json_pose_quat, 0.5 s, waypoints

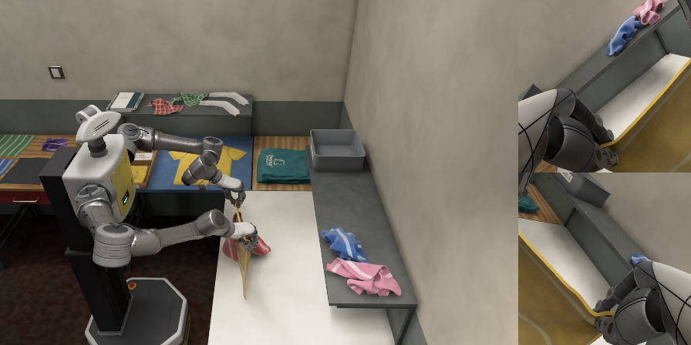R 648 -263 349, 13 3 -99, 88 46 13, 0, tips 19 54 131, 28 65 138, 3 49 134, -11 49 131. L 596 -28 350, 14 4 -99, -99 4 -14, 0, tips 18 -45 135, 26 -58 136, 7 -55 137, -11 -52 132. Base. Camera 699 -1301 1485, 0 80 -61, 100 1 0
{"right": {"position": [0.648, -0.263, 0.349], "rotation": [0.047, 0.517, 0.853, 0.049], "gripper": 0.000, "thumb": [0.019, 0.054, 0.131], "index": [0.028, 0.065, 0.138], "middle": [0.003, 0.049, 0.134], "ring": [-0.011, 0.049, 0.131]}, "left": {"position": [0.596, -0.028, 0.350], "rotation": [0.065, -0.691, 0.719, -0.037], "gripper": 0.000, "thumb": [0.018, -0.045, 0.135], "index": [0.026, -0.058, 0.136], "middle": [0.007, -0.055, 0.137], "ring": [-0.011, -0.052, 0.132]}, "base": [0.000, 0.000, 0.000]}

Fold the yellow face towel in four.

{"right": {"position": [0.641, -0.207, 0.333], "rotation": [0.050, 0.551, 0.832, 0.048], "thumb": [0.021, 0.074, 0.120], "index": [0.020, 0.034, 0.126], "middle": [0.006, 0.042, 0.130], "ring": [-0.011, 0.051, 0.132]}, "left": {"position": [0.607, 0.033, 0.336], "rotation": [0.058, -0.663, 0.746, -0.036], "thumb": [0.022, -0.079, 0.118], "index": [0.021, -0.037, 0.127], "middle": [0.005, -0.042, 0.130]}}
